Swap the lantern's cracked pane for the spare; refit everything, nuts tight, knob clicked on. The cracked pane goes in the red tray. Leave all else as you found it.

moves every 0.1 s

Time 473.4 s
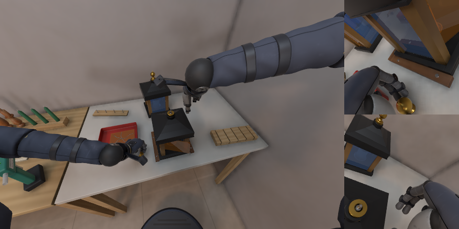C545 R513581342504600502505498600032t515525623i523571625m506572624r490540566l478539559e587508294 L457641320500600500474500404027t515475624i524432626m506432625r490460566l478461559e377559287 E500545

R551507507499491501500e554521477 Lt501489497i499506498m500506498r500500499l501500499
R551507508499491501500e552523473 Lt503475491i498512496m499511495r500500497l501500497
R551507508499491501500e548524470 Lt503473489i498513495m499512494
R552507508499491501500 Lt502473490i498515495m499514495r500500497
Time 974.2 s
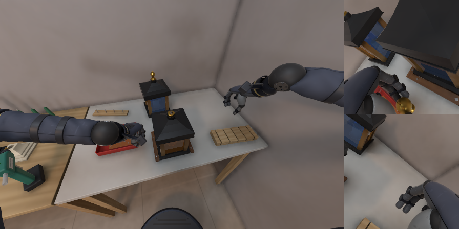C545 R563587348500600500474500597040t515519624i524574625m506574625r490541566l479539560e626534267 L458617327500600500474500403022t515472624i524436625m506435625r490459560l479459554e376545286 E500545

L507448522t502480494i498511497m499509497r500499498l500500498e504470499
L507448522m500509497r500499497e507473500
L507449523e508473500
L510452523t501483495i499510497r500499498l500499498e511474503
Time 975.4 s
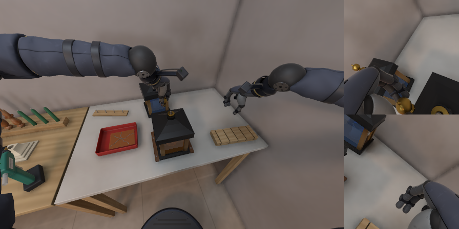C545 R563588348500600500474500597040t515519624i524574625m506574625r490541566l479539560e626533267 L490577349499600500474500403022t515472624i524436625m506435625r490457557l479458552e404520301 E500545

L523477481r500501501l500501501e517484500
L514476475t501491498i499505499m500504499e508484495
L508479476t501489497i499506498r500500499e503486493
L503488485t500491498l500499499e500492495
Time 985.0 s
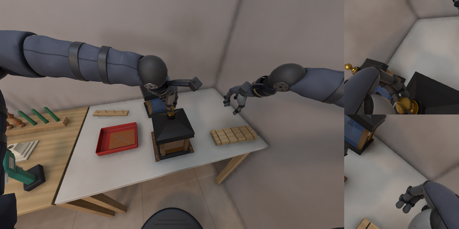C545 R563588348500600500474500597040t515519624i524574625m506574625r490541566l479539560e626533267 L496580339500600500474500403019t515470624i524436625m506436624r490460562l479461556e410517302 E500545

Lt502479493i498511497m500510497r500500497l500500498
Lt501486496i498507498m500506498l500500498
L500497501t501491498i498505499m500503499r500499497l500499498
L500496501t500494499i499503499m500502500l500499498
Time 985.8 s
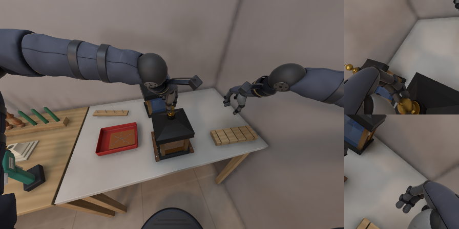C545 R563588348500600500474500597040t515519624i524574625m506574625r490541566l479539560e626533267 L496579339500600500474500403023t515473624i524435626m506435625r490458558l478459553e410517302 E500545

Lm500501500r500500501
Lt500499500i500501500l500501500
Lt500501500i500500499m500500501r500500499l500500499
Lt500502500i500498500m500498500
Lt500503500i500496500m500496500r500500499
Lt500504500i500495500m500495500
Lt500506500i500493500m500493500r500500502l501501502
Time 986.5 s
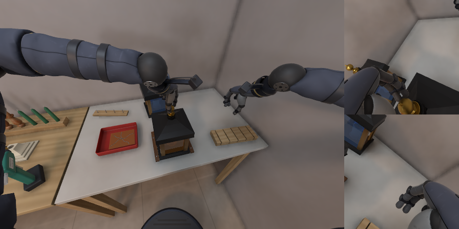C545 R563588348500600500474500597040t515519624i524574625m506574625r490541566l479539560e626533267 L496579339500600500474500403030t515477625i524432625m506431626r490458558l478460553e410517302 E500545

Li500494500r500501504l501502503
Lm500496500l501501505
Lt500501500
L500498500r500500502l500500503
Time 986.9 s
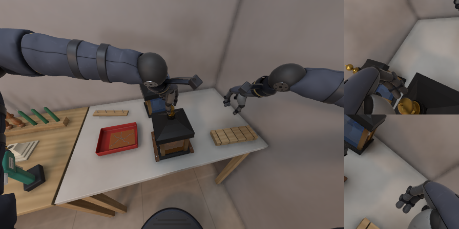C545 R563588348500600500474500597040t515519624i524574625m506574625r490541566l479539560e626533267 L496579339500600500474500403040t515481624i524426626m506426626r490459562l479461557e410517302 E500545

L500487500r500500502
L499475500r500500502l500500502
L498470499r500500502
L493474499r500500502
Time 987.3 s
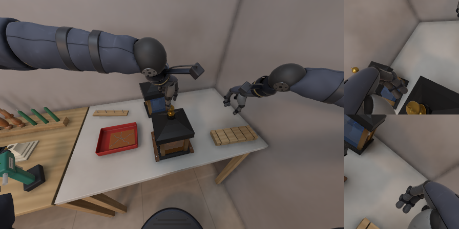C545 R563588348500600500474500597040t515519624i524574625m506574625r490541566l479539560e626533267 L495572339500600500474500403040t515481624i524426626m506425626r490459564l479461559e409514300 E500545

L478489501e481498488
L462505501
L452513501
L450515501
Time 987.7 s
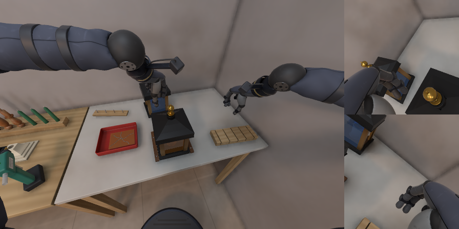C545 R563588348500600500474500597040t515519624i524574625m506574625r490541566l479539560e626533267 L484569340500600500474500403041t515481624i524426626m506425626r490460566l479461560e396517294 E500545

L450516500e460519477
L451516500e462519474
L452516500e464521472
L451516501
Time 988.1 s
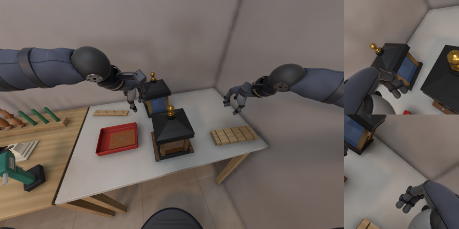C545 R563588348500600500474500597040t515519624i524574625m506574625r490541566l479539560e626534267 L463576340501600500474500403041t515481624i524426626m506425626r490460566l479461560e379526283 E500545

L450516501
L450516501
L451516501
L453515500500500501500
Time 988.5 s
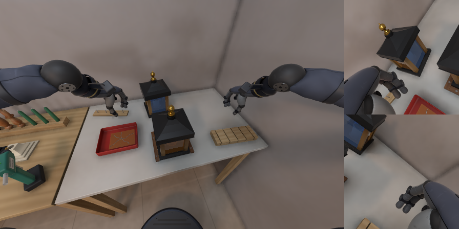C545 R563588348500600500474500597040t515519624i524574625m506574625r490541566l479539560e626534267 L439584340501600500474500403041t515481624i524426626m506425626r490460566l479461560e367537269 E500545

L460513500
L469510501
L482505501
hold
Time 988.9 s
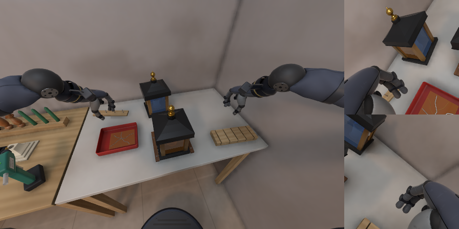C545 R563588348500600500474500597040t515519624i524574625m506574625r490541566l479539560e626534267 L426588341500600500474500403041t515481624i524426626m506425626r490460566l479461560e363544260 E500545

hold
hold
hold
hold
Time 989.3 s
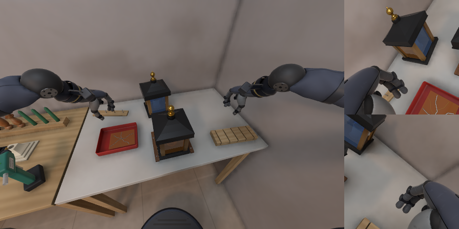C545 R563588348500600500474500597040t515519624i524574625m506574625r490541566l479539560e626534267 L426588341500600500474500403041t515481624i524426626m506425626r490460566l479461560e362544260 E500545

hold
hold
hold
hold
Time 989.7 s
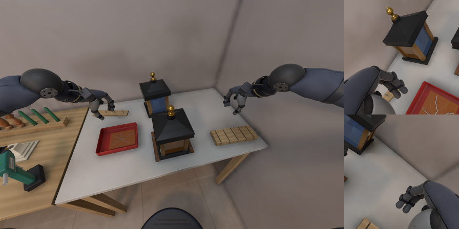C545 R563588348500600500474500597040t515519624i524574625m506574625r490541566l479539560e626534267 L426588341500600500474500403041t515481624i524426626m506425626r490460566l479461560e362544260 E500545

hold
hold
hold
hold
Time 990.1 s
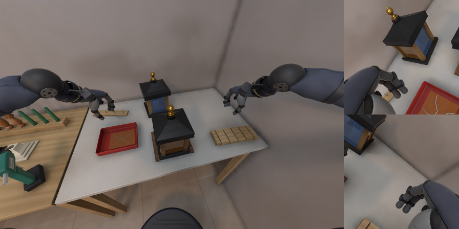C545 R563588348500600500474500597040t515519624i524574625m506574625r490541566l479539560e626533267 L426588341500600500474500403041t515481624i524426626m506425626r490460566l479461560e362544260 E500545

done
